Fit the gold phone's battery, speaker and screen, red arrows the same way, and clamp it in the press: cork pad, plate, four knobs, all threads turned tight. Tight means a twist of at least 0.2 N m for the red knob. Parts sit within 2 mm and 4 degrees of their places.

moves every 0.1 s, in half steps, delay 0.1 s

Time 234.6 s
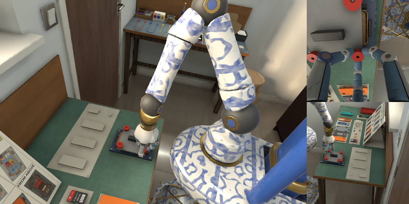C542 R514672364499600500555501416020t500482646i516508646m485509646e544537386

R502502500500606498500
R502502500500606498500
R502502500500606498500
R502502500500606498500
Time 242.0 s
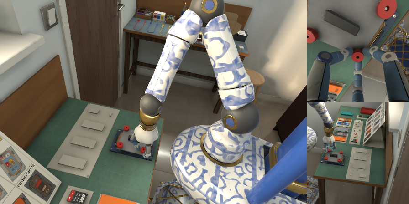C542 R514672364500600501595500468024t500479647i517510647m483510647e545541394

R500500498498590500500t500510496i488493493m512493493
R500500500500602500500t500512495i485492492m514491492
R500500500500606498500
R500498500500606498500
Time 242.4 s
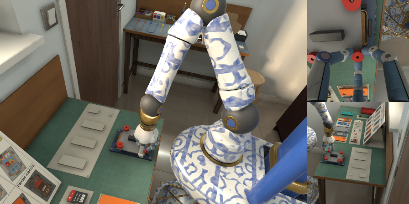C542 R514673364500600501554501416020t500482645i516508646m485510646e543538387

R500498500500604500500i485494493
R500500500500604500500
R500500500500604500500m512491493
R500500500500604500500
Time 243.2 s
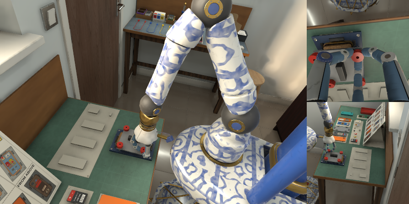C542 R514673364500600501415501448020t500482646i515508646m485509646e541534371

R500500500500604500500e496496478
R498500500500604500500
R498500500500604500500
R500500500500604500500
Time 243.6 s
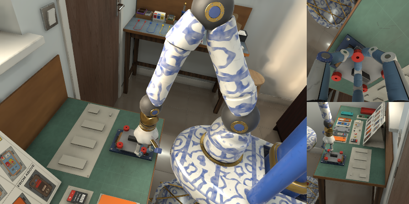C542 R514673364500600501403500524020t500482646i515508646m485509646e540533366

R500500500500604502500
R500500500500604502500
R498500500500604500500
R498500500500604500500
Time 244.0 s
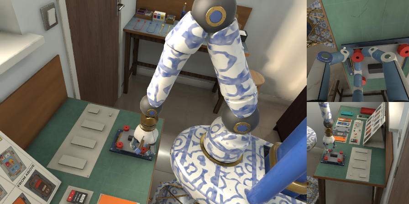C542 R514673363500600501449499586020t500482646i515508646m484509646e539533360

R500500500500602500500
R500500500500602500500
R498500500500604502500
R498500500500604502500m514493493
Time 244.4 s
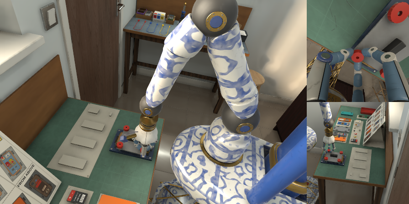C542 R514673363500600500515500599020t500482646i515509646m484509646e538533356

R500500500500604500500
R500500500500604500500e496502478
R498500500500604502500
R498500500500604502500
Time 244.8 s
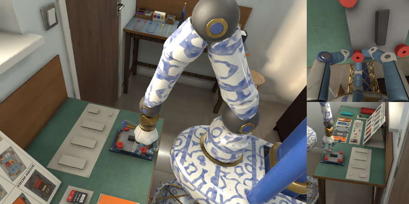C542 R514673363500600500587500550020t500482645i515509646m484510646e537534350

R498500500500596500500
R498500500500560500500
hold
hold
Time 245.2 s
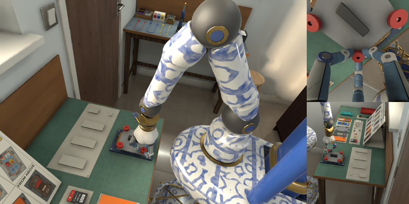C542 R514673363500600500600500495020t500483645i515509646m485511646e537534346

hold
Rt500505498i492496496m507495497
R500500500500494500500t500499500i499500500m501500500
R500500498500484500500i501500500m499500500
R500500498500470500500t500498500i501501500m499501500
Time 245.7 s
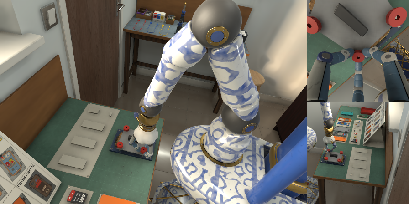C542 R514673363500600500600500498022t500482646i516510647m484511646e537534346

R500500500500440500500t500498500i501500500m498501500
R500500500500410500500t500497500i502500500m498502500
R500500500500396498500i503501499m497502499
R500500500500394498500
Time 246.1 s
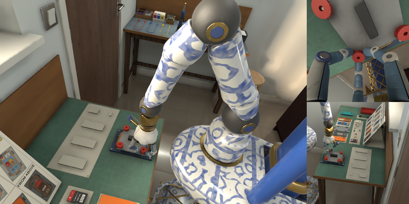C542 R514673363500600500588500548027t500479646i518511647m482513646e537534350

R500500500500394500500t500498500m498500500
R500500500500396500500t500497501m498499501
R502500500500396500500i501500501
R500498500500396500500
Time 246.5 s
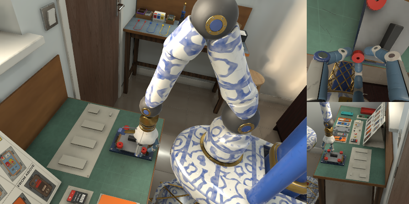C542 R514673363500600501527499596032t500476646i521512646m479513646e538533356

R500498500500396500500
R500500500500394500500
R500500500500394498500
R502500500500396498500
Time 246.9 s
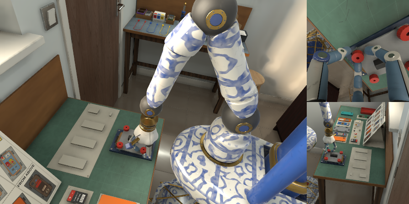C542 R514673363500600501458499591033t500476646i521512647m479513647e539533359

R500500500500396500500e506502534
R500500500500396500500
R500500502500396500500
R502500500500396500500
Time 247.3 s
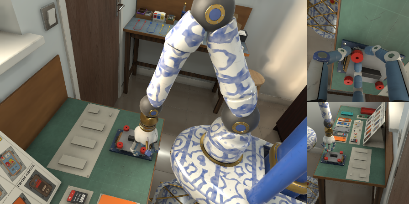C542 R514673363500600501406500533033t500476646i521512647m479513647e540533366

R502500500500396500500
R500498500500396500500
R500498500500396500500
R500500500500396500500
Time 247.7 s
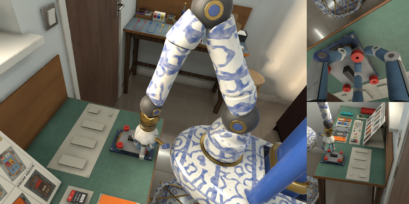C542 R514673363500600501415500447033t500476646i521512647m479513647e541534373

R500500500500396500500
R500500500500394500500
R502500502500394500500
R502500500500396500500
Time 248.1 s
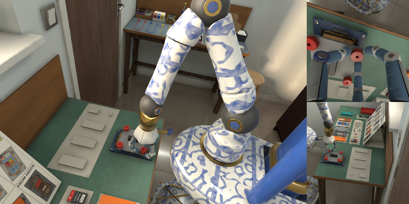C542 R514673364500600500479500402033t500476646i521512647m479513647e542536381

R500500500500396502500
R500500500500396502500
R500498502500394500500
R500498502500394500500
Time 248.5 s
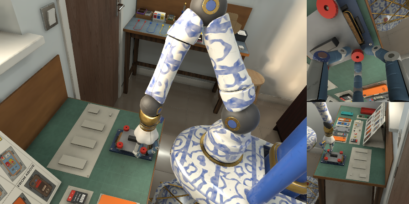C542 R514673364500600501555500416033t500476646i521512647m479513647e544539389

R500500500500396502500
R502500500500402502500
R500500500500438500500
hold
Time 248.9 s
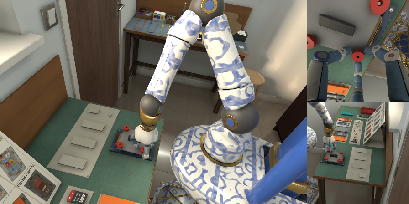C542 R514673364500600501595500470033t500476646i521512647m479513647e545541394

R500500500
hold
Rt500503500i497498500m502498500
Rt500505500i495497500m504497500
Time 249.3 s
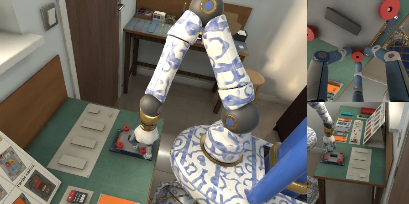C542 R514673364500600500598500478032t500476647i521512647m479512647e545542395

Ri495497500
R500498500500504500500t500505500i495497500m504498500
R500498500500510500500t500499500m504498500
R500498500500522500500t500499500i499500499m504498500
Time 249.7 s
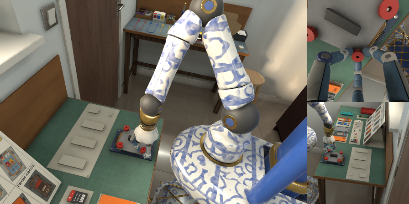C542 R514673364500600500597500475024t500480647i517510648m483510647e545542395

R500500500500536500500t500504499i495497498m503498499
R500500500500564500500t500509497i489494495m508495496e495492485
R500500500500590500500i489494495m508494495
R500500498500602500500t500508496i488494494m510494494
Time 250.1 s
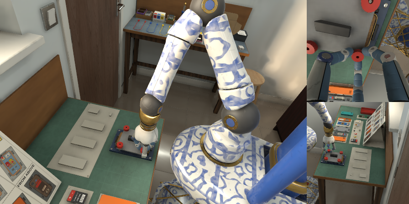C542 R514673364500600500575500434021t500481647i516508647m484510647e544540391

R500500498500604498500t500509496i487494493m511493494
R500500500500604498500t500511495i485494492m512493493
R500500500500604500500t500512495i483493492m513492493
R500500500500604500500i483493491m514491492
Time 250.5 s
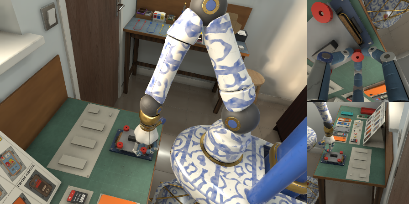C542 R514673364500600501516501401020t500482646i516508647m485510646e543537385

R500500498500604500500
R500500498500604498500
R500500498500604498500
R500500500500604500500e498494474
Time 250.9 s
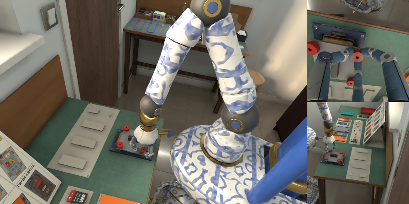C542 R514673364501600501434501425020t500481646i515508646m485509646e541535375

R500500500500604500500
R500500500500604500500
R500500500500604500500
R500500500500604500500
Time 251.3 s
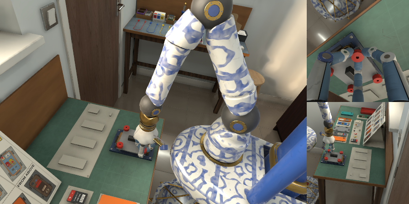C542 R514673364500600501400500495020t500482646i515508646m485509646e540534369

R500500498500602500500
R500500498500602500500
R500500500500604502500
R500500500500604502500m514492493
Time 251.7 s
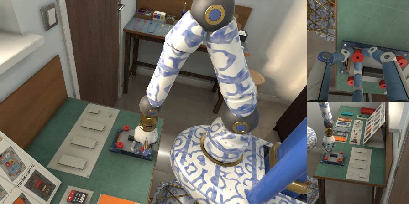C542 R514673363500600501419500559020t500482646i515509646m484510646e539533364

R500500500500604500500
R500500500500604500500
R500500500500602500500
R500500500500602500500
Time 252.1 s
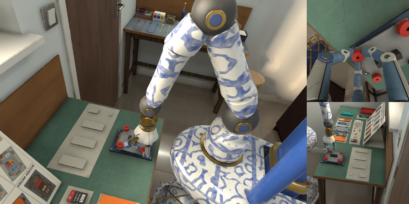C542 R514673363500600501495499600020t500482646i515509646m484510646e538533357

R500500498500604502500
R500500498500604502500
R500500500500602500500e497502482
R500500500500602500500i483492492m514490492
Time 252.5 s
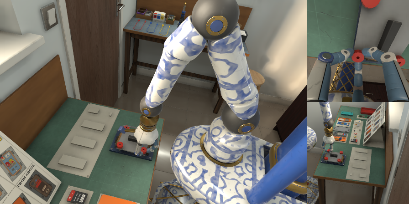C542 R514673363500600501560500580020t500483646i515509646m485511646e538533353

R500500500500604502500
R500500500500604502500
R500500500500596500500
R500500498500560500500
